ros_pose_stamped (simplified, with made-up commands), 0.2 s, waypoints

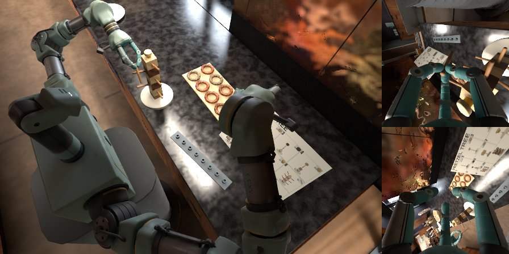R 520 -165 1428, 68 37 -64, -73 23 -64, 33, tips 0 -25 146, 21 12 147, -21 13 147. L 338 337 1232, 11 -76 -65, -46 53 -71, 5, tips 0 9 145, 10 -6 145, -9 -5 146. Base. Camera 174 -362 1888, 27 42 -87, 84 -54 1
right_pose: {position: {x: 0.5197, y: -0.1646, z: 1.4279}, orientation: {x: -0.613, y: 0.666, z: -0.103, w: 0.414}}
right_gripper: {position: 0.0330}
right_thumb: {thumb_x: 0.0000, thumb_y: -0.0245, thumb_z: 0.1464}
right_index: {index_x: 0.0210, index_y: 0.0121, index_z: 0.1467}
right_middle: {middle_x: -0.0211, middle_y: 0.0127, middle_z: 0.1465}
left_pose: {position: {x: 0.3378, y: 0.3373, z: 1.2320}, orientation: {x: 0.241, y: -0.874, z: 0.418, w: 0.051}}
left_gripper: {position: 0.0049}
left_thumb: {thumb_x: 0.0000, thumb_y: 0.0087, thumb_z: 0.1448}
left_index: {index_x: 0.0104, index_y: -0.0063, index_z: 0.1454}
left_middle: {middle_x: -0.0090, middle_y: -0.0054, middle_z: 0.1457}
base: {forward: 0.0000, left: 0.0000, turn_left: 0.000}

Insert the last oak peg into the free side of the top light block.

right_pose: {position: {x: 0.5199, y: -0.1646, z: 1.4278}, orientation: {x: -0.612, y: 0.666, z: -0.103, w: 0.413}}
right_gripper: {position: 0.0329}
right_thumb: {thumb_x: 0.0000, thumb_y: -0.0250, thumb_z: 0.1458}
right_index: {index_x: 0.0209, index_y: 0.0120, index_z: 0.1467}
right_middle: {middle_x: -0.0219, middle_y: 0.0122, middle_z: 0.1458}
left_pose: {position: {x: 0.3325, y: 0.4088, z: 1.2405}, orientation: {x: 0.338, y: -0.816, z: 0.461, w: 0.083}}
left_gripper: {position: 0.0000}
left_thumb: {thumb_x: 0.0000, thumb_y: 0.0008, thumb_z: 0.1409}
left_index: {index_x: -0.0035, index_y: 0.0008, index_z: 0.1375}
left_middle: {middle_x: 0.0050, middle_y: -0.0004, middle_z: 0.1377}
base: {forward: 0.0002, left: 0.0000, turn_left: 0.000}
